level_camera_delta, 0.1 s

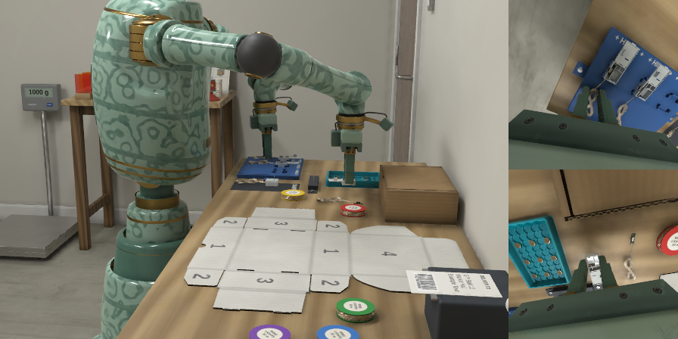R 227 390 1511, 0 100 0, -6 0 -100, 22. L 38 403 1836, 5 100 -1, 15 -2 -99, 17. Base. Camera 1252, 0 24 97, 100 0 0

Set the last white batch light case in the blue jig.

R488472512500476500492 L500506501501500501483 B500500500
